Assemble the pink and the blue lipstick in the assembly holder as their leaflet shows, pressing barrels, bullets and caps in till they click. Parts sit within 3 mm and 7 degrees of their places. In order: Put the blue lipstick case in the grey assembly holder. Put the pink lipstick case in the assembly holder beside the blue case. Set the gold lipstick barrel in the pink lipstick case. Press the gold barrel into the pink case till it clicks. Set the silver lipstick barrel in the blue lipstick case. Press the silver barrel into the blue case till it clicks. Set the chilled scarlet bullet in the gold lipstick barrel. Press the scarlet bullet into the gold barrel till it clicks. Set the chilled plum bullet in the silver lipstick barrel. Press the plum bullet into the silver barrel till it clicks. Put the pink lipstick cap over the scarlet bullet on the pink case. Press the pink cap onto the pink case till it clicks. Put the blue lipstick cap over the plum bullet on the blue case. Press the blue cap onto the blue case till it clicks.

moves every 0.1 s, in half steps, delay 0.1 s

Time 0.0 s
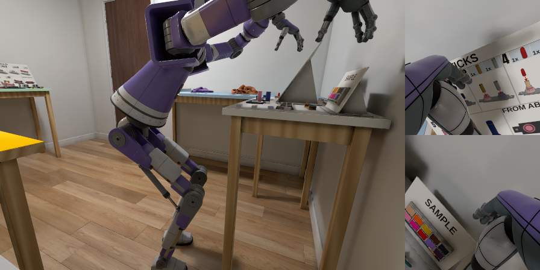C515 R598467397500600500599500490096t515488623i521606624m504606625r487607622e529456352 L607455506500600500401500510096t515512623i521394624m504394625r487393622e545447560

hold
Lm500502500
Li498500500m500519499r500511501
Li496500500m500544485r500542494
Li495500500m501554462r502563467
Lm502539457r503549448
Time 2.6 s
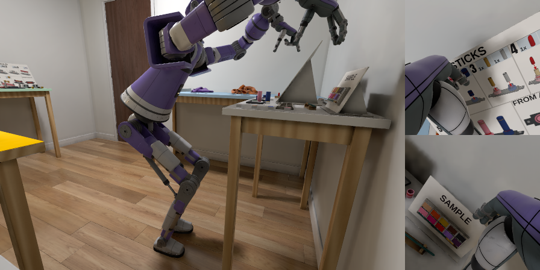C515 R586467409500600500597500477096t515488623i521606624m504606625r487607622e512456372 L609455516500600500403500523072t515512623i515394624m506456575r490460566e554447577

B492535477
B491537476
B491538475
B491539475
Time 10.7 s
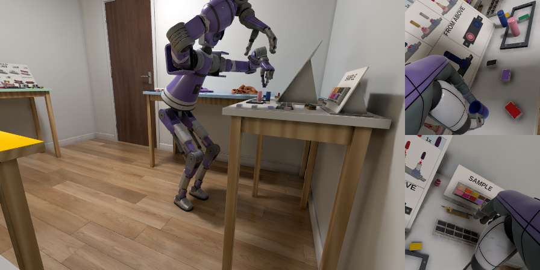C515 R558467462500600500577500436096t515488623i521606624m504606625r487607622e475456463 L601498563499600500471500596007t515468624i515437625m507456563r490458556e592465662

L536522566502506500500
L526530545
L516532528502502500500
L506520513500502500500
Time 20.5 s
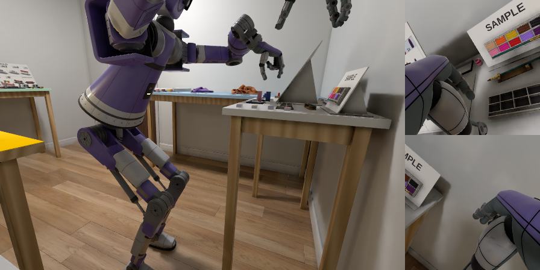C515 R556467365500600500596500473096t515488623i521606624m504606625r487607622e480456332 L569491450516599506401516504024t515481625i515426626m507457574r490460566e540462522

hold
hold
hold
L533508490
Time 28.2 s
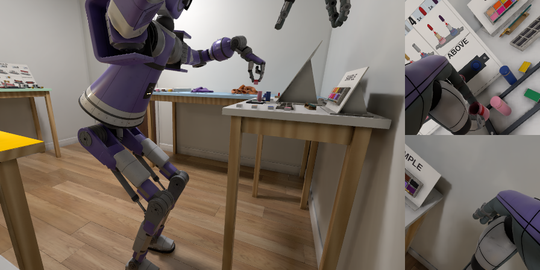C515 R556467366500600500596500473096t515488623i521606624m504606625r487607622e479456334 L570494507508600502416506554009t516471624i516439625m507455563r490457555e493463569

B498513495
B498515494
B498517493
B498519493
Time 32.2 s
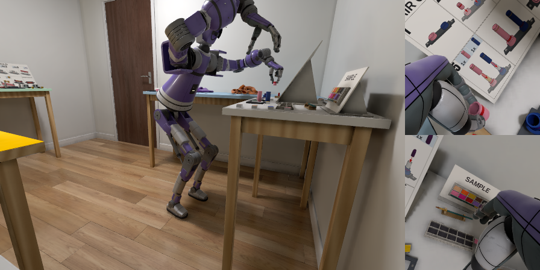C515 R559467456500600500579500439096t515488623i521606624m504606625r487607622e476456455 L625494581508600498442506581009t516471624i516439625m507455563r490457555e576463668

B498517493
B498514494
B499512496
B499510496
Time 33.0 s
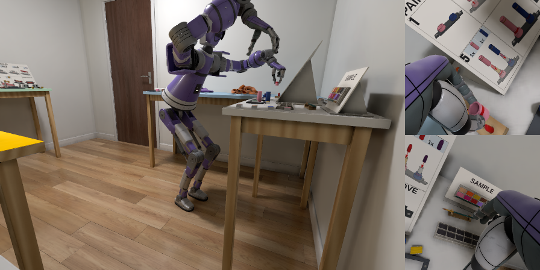C515 R561467463500600500578500437096t515488623i521606624m504606625r487607622e478456462 L630494586508600498444506582009t516471624i516439625m507455563r490457555e582463673

hold
L485494506500504500500
L469488514500508498500
L452494520500512498500
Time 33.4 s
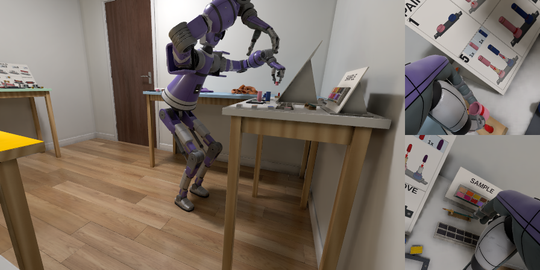C515 R561467462500600500578500437096t515488623i521606624m504606625r487607622e478456462 L627493587508600498445506583009t516471624i516439625m507455563r490457555e580462675

L444508523498514498500
L452534522498516500500
L466554516500516500500t500488496i501510497
L483554508500512500500
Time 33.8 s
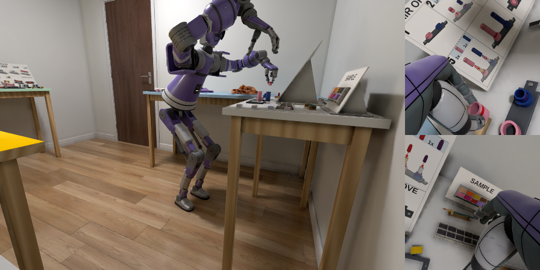C515 R560467463500600500578500437096t515488623i521606624m504606625r487607622e478456462 L618496591510599496453508588009t516471624i516439625m507455563r490457555e572461681

L492544503500510500500
L498524500
hold
hold
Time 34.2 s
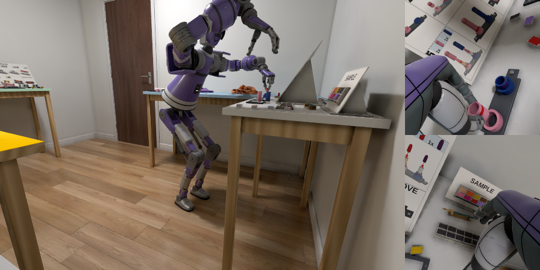C515 R561467463500600500578500437096t515488623i521606624m504606625r487607622e478456462 L616505592510599496460508591008t515470624i515439625m507455563r490457555e569460683

L500514502494500499500
L500526502492500499500
L500524502494500499500
L500518500
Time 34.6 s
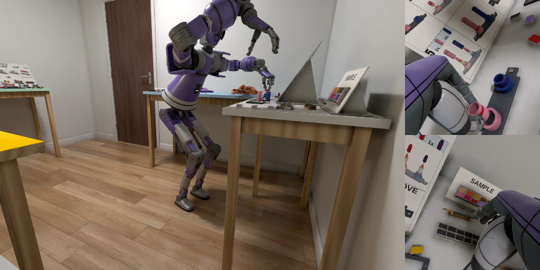C515 R560467463500600500578500437096t515488623i521606624m504606625r487607622e478456462 L616508592510599492460511591008t515470624i515439625m507455563r490457555e567460684

L500514500e500510500
L500514500e502510500
L502516500e504504498
L500518500e503498496
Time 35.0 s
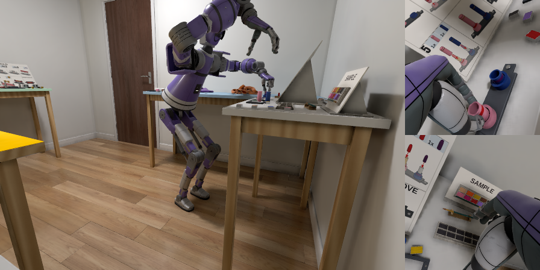C515 R561467463500600500578500437096t515488623i521606624m504606625r487607622e477455462 L616512592510599491460512591008t515470624i515439625m507455563r490457555e567461684

L498512500
L500504500
Lt503489498i502511497
hold
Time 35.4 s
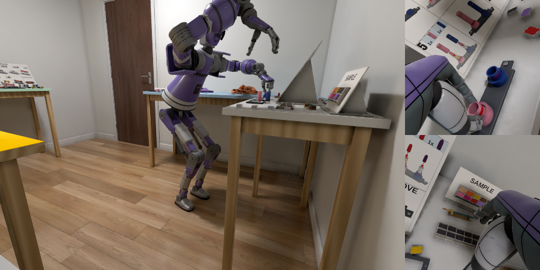C515 R560467463500600500578500437096t515488623i521606624m504606625r487607622e478456462 L616513592511599491460512591008t514470624i515438625m507455563r490457555e567461684

Lt502492498i501509497
L500502500t500497499i500503499
L500500500t500501500i500499500
Lt500502500i500499500
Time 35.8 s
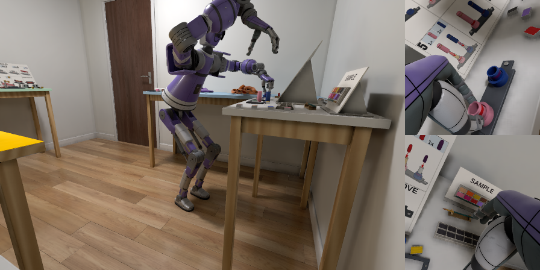C515 R560467463500600500578500437096t515488623i521606624m504606625r487607622e478456462 L616513592510599491460512591009t515470624i515437626m507455563r490457555e567461684

Lt500502500i500499500
Lt500503500i500498500
L500498500t500506500i500493500m500500502r500501502
Lt501512500i500490499m500499504r500501505
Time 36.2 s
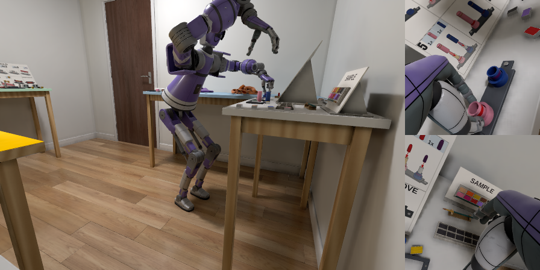C515 R560467463500600500578500437096t515488623i521606624m504606625r487607622e478456462 L616513592510599491460512591012t514472624i515435626m507455563r490457555e567461684

L500496500t501509500m500502507r500503506
L502480500500498500500t501504500i500496500m499502508r500502506
L510460497502494502500m499502506r500501505
L529450490503492506500m500500504r500500504
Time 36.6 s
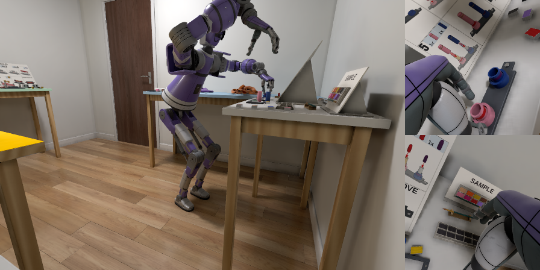C515 R561467463500600500578500437096t515488623i521606624m504606625r487607622e478456462 L616511592510599491460512591026t515482624i515426625m507456570r490460562e567461684

L552450484505490507500m500500502
L578464476505488507500
L591482473505488507500
L591496473505488507500
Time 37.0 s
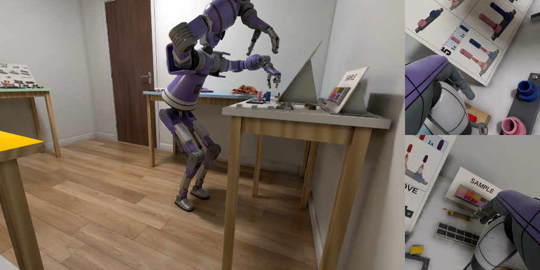C515 R560467463500600500578500437096t515488623i521606624m504606625r487607622e478456462 L627501589506600495453507588026t515482624i515425625m506457574r490460566e577462678

L583504474505490505500
L564512480504492503500
L547516488504494503500e532502466
L526510495
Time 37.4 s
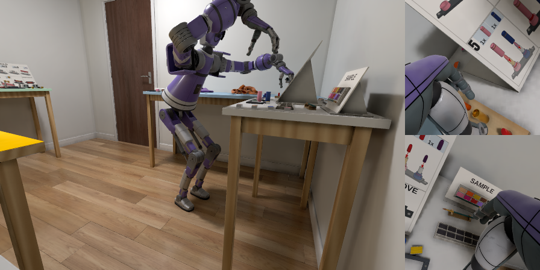C515 R561467463500600500578500437096t515488623i521606624m504606625r487607622e478456462 L645502583500600499445501584026t515482624i515425625m506457574r490460566e591466664

L508502497
hold
hold
L500518502t500498501i500503500
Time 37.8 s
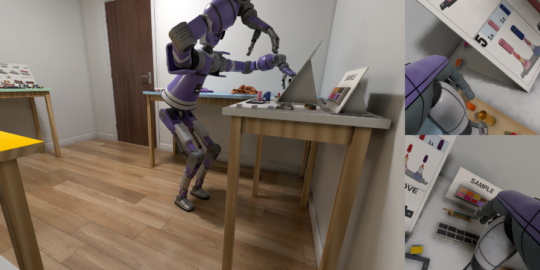C515 R560467463500600500578500437096t515488623i521606624m504606625r487607622e478456462 L647503583500600500445500583026t515482624i515425625m506457574r490460566e592465663

L499536504502498500500t500496501i500505500
L499536504t500496500i500505500
L500528500t500495500i500505500
L500514500t500495500i500505500
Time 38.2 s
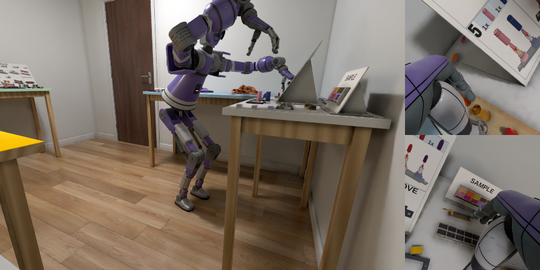C515 R561467463500600500578500437096t515488623i521606624m504606625r487607622e478456462 L647509583500600500444500583020t516478625i515429626m506457574r490460566e591466664

L500506500i500505500
Lt500495500i500505500
Lt499495500i500505500
Lt499495500i500506500
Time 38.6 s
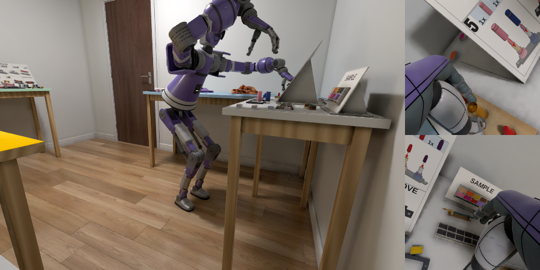C515 R560467463500600500578500437096t515488623i521606624m504606625r487607622e478456462 L647511583500600500444500583012t516473625i516435626m506457574r490460566e591466664

Lt499495500i500506500
Lt500495500i500506500
Lt500498499i500502499
Lt501491497i502509496m500500499r500500499
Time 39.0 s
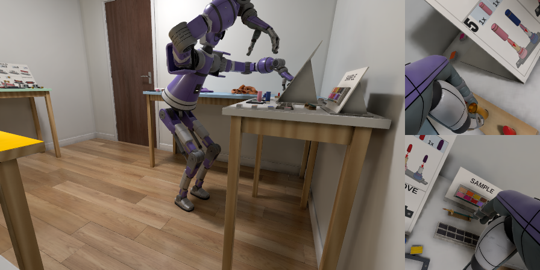C515 R560467463500600500578500437096t515488623i521606624m504606625r487607622e478456462 L647511583500600500444500583004t515468625i515441626m506457574r490460566e591466664

L500498500t502483494i503517493m500500497r500500497
L500482500t503478492i504521491
L498464500m500500497r500500497
L488450503t502486496i501514495m500500497r500500497
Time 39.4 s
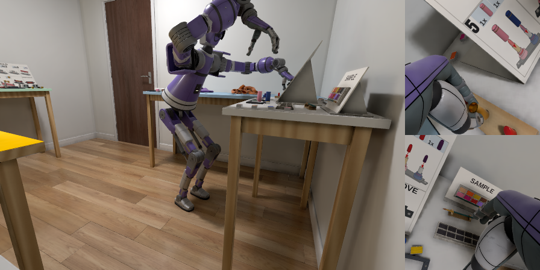C515 R561467463500600500578500437096t515488623i521606624m504606625r487607622e478456462 L647509583500600501444500583002t515467624i517442625m506457572r490460563e591466664

L477444507t503492498i496509497m500500497
L453448512t505492498i497509497m500500497r500500497
L432460518i500509497m500500497
L418476524t504490497i502510496m500500497r500499497
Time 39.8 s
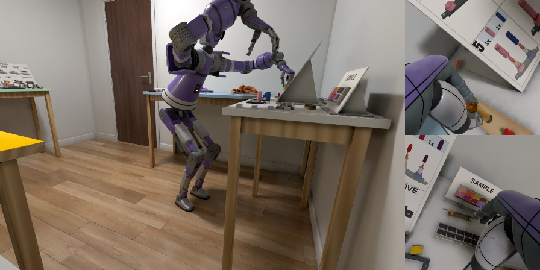C515 R561467463500600500578500437096t515488623i521606624m504606625r487607622e478456462 L639497585500600500444500583003t515467624i516442625m506456567r490460559e587464669

L414494525t502487496i502512496m500500497
L420504522t501485495i502514495m500500497
L432510518t501483494i503516494m500499498r500499499e458496533
L451518514t502481494i503518493e465500526
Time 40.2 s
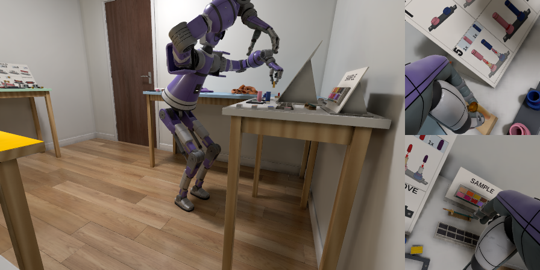C515 R560467463500600500578500437096t515488623i521606624m504606625r487607622e478456462 L622496590501600501444500583002t516467624i516442625m506456564r490459557e577462678

L469520510t503480492i504520491m500499499r500499499e476502517
L484514504t502483494i503518493r500499499
L496504500t502490497i500512496
L500502500t503493498i496510496
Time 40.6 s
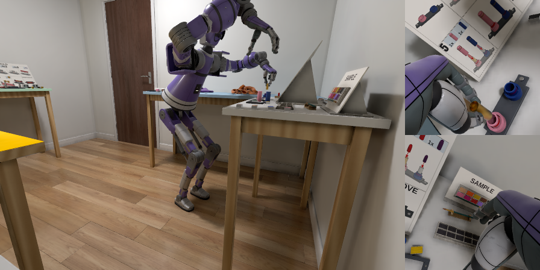C515 R560467463500600500578500437096t515488623i521606624m504606625r487607622e478456462 L616499592500600500444500583002t515466624i521442626m506455563r490457556e573462680

Lt504492498
L500502500i501509497
L500512502496500497500
L502522502491500495500
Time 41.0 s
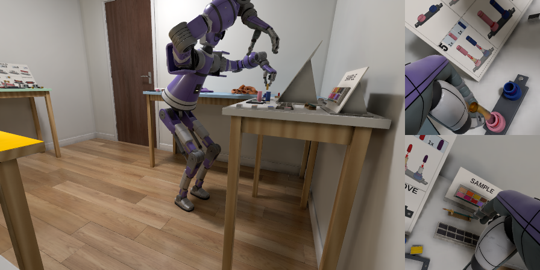C515 R561467463500600500578500437096t515488623i521606624m504606625r487607622e478456462 L616499592500600500444500583004t517468624i516442625m506455562r490457556e572462681

L500522502
L500520502t500490497
L500516500
L500512500
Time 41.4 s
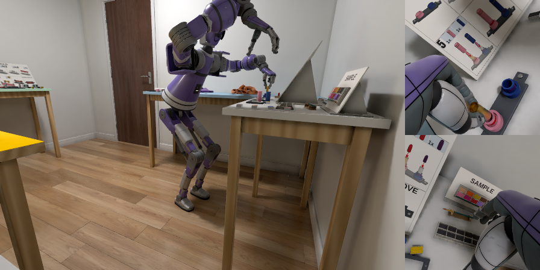C515 R560467463500600500578500437096t515488623i521606624m504606625r487607622e478456462 L616504592502600497444504583004t517467624i516442625m506455562r490457556e570462682

L500514500
L500516500
L500518500t501490497i502510497
L500522500t501488497i502512496
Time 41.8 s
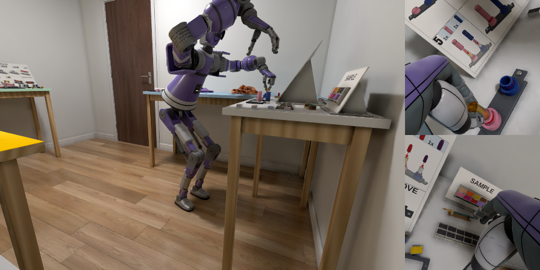C515 R560467463500600500578500437096t515488623i521606624m504606625r487607622e478456462 L616507592502600497444504583003t516466624i516442625m506455562r490457556e570461682

L500514500t500489496i502512495
Lt500490497i501510496
Lt499505502i499495502m500501512r500503511
Lt499502502i499498502
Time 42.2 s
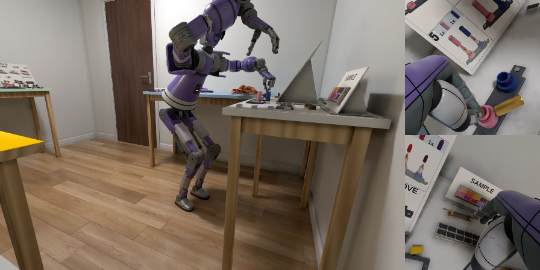C515 R561467463500600500578500437096t515488623i521606624m504606625r487607622e478456462 L616509592502600497444504583000t516460622i517449623m506455562r490457555e570461682

Lt499500502r500501508
Lt500497501i500503501
Lt500495500
Lt501493498i501506498m500500499
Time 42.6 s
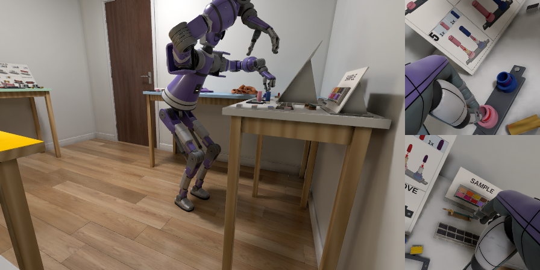C515 R561467463500600500578500437096t515488623i521606624m504606625r487607622e478456462 L616509592502600497444504583000t515461625i516447626m506456574r490460566e570461682

Lt502484494i503515494m500500497r500500497
Lt502484494i503516494
Lt500494498i500506498m500500497r500500497
Lt500497499i499503499m500500497r500500497
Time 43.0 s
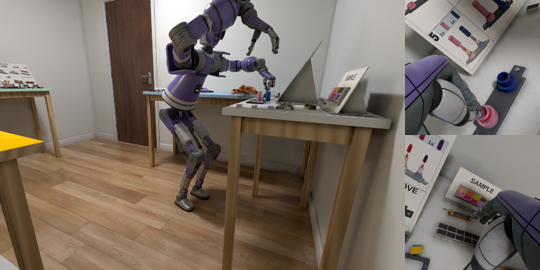C515 R561467463500600500578500437096t515488623i521606624m504606625r487607622e478456462 L616509592502600497444504583000t515458624i519449626m506456572r490460563e570461682

Lm500500497r500500497
Lt500496498m500500497r500499498
hold
hold
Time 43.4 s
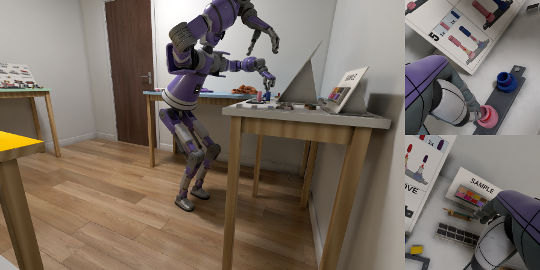C515 R561467463500600500578500437096t515488623i521606624m504606625r487607622e478456462 L616509592502600497444504583000t515459624i517448626m506456568r490459560e570461682

Lm500500501
Lm500500501
hold
hold
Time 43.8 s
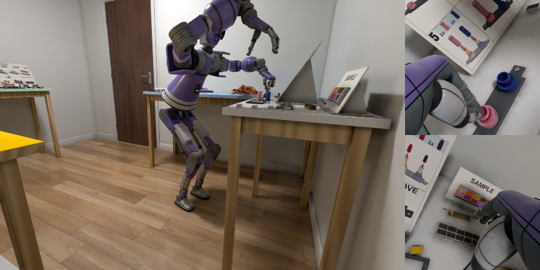C515 R561467463500600500578500437096t515488623i521606624m504606625r487607622e478456462 L616509592502600497444504583000t515459624i517448626m506456568r490459560e570461682

Lt500496499
L498490500t500498499i500502499r500500501
L494468503504502501500t500508500i499492501m500500502r500501503
L485454510511504507500t500519500i498480501m500501505r500501505
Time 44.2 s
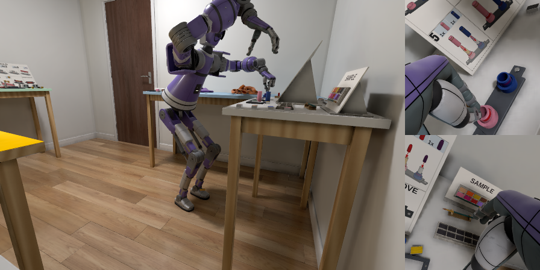C515 R561467463500600500578500437096t515488623i521606624m504606625r487607622e478456462 L616507593502600497444503583000t514460624i517448626m506456568r490459561e570461682

L470454516520506514500t500522500i498477500m500500505r500501505
L459462523526508517500t500515500m500500502
L451470526528510519500m500500502
L447476529528510519500
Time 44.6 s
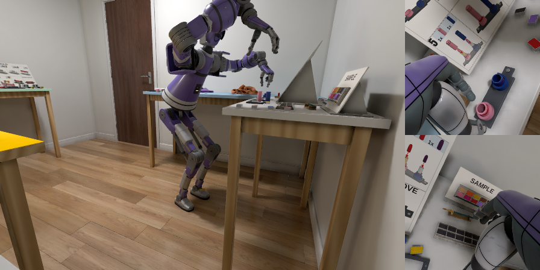C515 R561467463500600500578500437096t515488623i521606624m504606625r487607622e478456462 L608498597493599513449485585025t514481624i515425626m506456573r490460566e574461680

L447484529528508519500
L445486531531508520500i500501500
L445488531528510519500t501499500
L449492528526510517500
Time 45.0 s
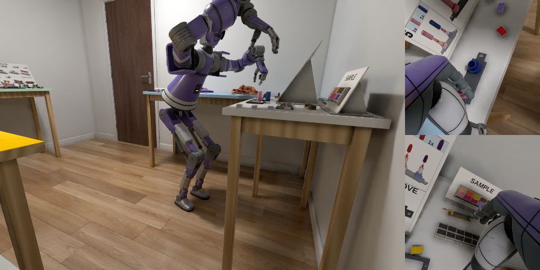C515 R561467463500600500578500437096t515488623i521606624m504606625r487607622e478456462 L596494605481592534458461582027t514482624i515424626m506457574r490460566e577461677

L455494524524506515500
L468496516518504512500
L485498508
hold
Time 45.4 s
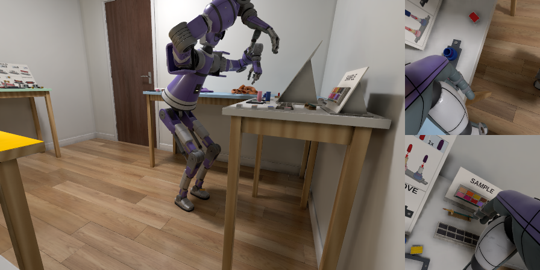C515 R561467463500600500578500437096t515488623i521606624m504606625r487607622e478456462 L588492610475584548466446577026t515481624i515425626m506457574r490460566e580461675

hold
hold
L486504488505506507500
L469508476508514515500
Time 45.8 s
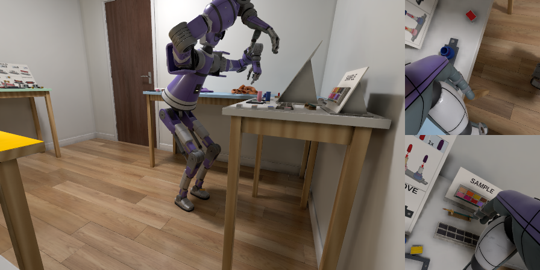C515 R560467463500600500578500437096t515488623i521606624m504606625r487607622e478456462 L586493609474583550469444577026t515481624i515425626m506457574r490460566e582461674

L460510467510518519500
L453512461513520523500
L449512460515522524500
L451512462513522525500e550504433
